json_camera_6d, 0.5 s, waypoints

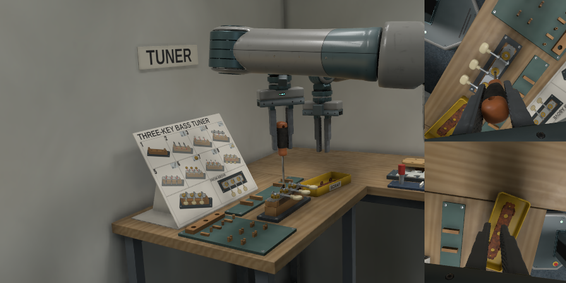R 387 24 1610, 6 98 18, 81 6 -58, 18. L 205 11 1356, 7 98 19, -99 9 -9, 33. Base. Camera 475, -6 -98 -19
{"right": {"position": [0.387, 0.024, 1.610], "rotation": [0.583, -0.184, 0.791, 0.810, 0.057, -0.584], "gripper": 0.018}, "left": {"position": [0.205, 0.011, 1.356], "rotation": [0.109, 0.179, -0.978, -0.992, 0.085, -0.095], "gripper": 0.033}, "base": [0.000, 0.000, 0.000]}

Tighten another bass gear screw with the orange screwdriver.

{"right": {"position": [0.387, 0.025, 1.610], "rotation": [0.583, -0.184, 0.791, 0.810, 0.056, -0.584], "gripper": 0.018}, "left": {"position": [0.205, 0.005, 1.355], "rotation": [0.332, 0.153, -0.931, -0.941, 0.123, -0.316], "gripper": 0.023}, "base": [0.000, 0.000, 0.000]}
